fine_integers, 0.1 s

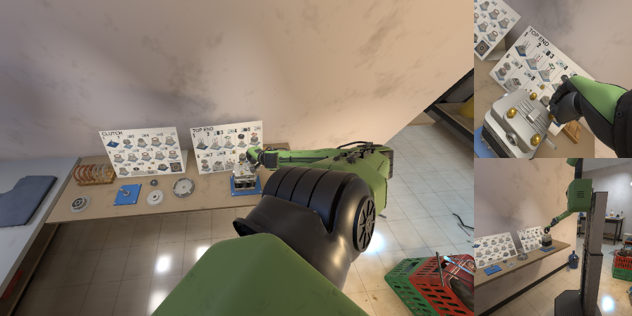R 347 -452 211, 11 -4 -99, 88 -45 12, 0, tips 19 57 116, 22 70 124, 7 56 124, -10 40 59. Base. Head -49 54. Camera 99 -55 892, 38 -44 -81, -75 -66 0
34724,-45164,21068,25958,15912,1145,0,1857,5681,11588,2184,7026,12449,683,5591,12394,-1015,4043,5882,0,0,0,-8497,9495

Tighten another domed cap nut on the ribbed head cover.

34563,-45140,21047,26242,15529,1247,0,1738,5820,11512,2183,7038,12446,577,4640,11905,-1018,4043,5957,-11,0,4,-8480,9496
